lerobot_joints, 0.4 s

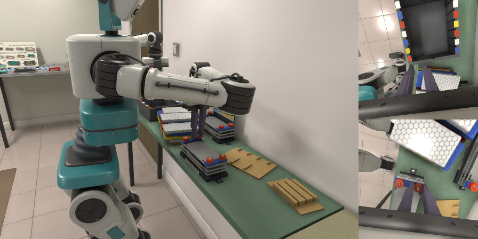R joints 82 27 -87 113 -96 92 -16, 372 -66 85, 0 0 -100, 98 21 0, 23. L joints 88 85 -73 134 100 -101 -33, 300 335 177, 0 0 -100, 99 12 0, 23. Torso joints 346. Base. Camera 2 -863 500, 32 87 -37, 94 -33 2
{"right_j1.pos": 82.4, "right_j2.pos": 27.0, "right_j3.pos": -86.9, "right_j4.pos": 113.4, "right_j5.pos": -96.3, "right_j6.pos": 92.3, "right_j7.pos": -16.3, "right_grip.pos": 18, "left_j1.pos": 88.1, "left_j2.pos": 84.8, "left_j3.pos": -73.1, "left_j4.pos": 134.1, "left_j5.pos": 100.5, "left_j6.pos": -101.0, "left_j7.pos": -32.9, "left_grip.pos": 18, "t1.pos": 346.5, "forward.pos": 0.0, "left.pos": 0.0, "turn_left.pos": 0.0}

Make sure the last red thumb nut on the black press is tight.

{"right_j1.pos": 82.3, "right_j2.pos": 27.0, "right_j3.pos": -86.9, "right_j4.pos": 113.4, "right_j5.pos": -96.3, "right_j6.pos": 92.3, "right_j7.pos": -14.8, "right_grip.pos": 25, "left_j1.pos": 88.1, "left_j2.pos": 84.9, "left_j3.pos": -73.1, "left_j4.pos": 134.1, "left_j5.pos": 100.5, "left_j6.pos": -100.9, "left_j7.pos": -32.9, "left_grip.pos": 18, "t1.pos": 346.5, "forward.pos": 0.0, "left.pos": 0.0, "turn_left.pos": 0.0}
